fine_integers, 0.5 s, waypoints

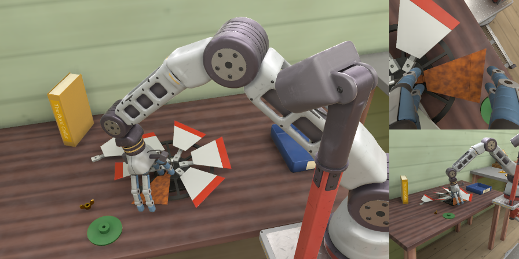R 596 461 79, -14 -26 -96, -86 50 0, 126, tips 19 -72 147, 18 72 147, -18 72 147, -18 -71 147. Base. Camera -147 470 884, 77 -13 -63, -20 -98 -4
59581,46083,7948,14329,-24922,2236,12610,1852,-7171,14684,1842,7158,14693,-1842,7183,14682,-1842,-7138,14696,0,0,0

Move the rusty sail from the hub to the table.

59589,46089,7951,14332,-24925,2232,9602,1851,-6180,14797,1842,5887,14913,-1842,5810,14873,-1842,-5873,14914,-2,-6,0
